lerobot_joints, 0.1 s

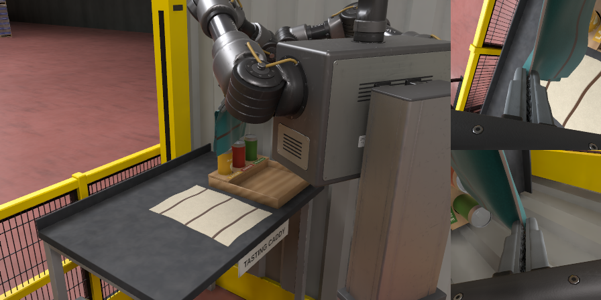R joints 106 12 -119 77 -42 -13 -147, 754 -84 1153, 66 18 -73, 58 49 65, 3. L joints 116 -5 -123 97 -73 -15 136, 621 75 1154, 64 22 -74, -58 -49 -65, 2. Torso joints 861. Base. Camera -646 653 1537, 85 -39 -36, -42 -91 0
{"right_j1.pos": 106.4, "right_j2.pos": 11.9, "right_j3.pos": -118.9, "right_j4.pos": 77.1, "right_j5.pos": -41.9, "right_j6.pos": -12.8, "right_j7.pos": -146.8, "right_grip.pos": 3, "left_j1.pos": 116.2, "left_j2.pos": -4.8, "left_j3.pos": -123.3, "left_j4.pos": 97.5, "left_j5.pos": -73.0, "left_j6.pos": -15.5, "left_j7.pos": 135.8, "left_grip.pos": 2, "t1.pos": 860.6, "forward.pos": 0.0, "left.pos": 0.0, "turn_left.pos": 0.0}

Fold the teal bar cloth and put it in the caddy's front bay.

{"right_j1.pos": 106.4, "right_j2.pos": 11.6, "right_j3.pos": -118.9, "right_j4.pos": 76.8, "right_j5.pos": -42.0, "right_j6.pos": -12.8, "right_j7.pos": -146.8, "right_grip.pos": 5, "left_j1.pos": 116.3, "left_j2.pos": -4.5, "left_j3.pos": -123.3, "left_j4.pos": 97.7, "left_j5.pos": -72.9, "left_j6.pos": -15.6, "left_j7.pos": 135.7, "left_grip.pos": 0, "t1.pos": 860.6, "forward.pos": -13.2, "left.pos": 0.5, "turn_left.pos": -4.9}
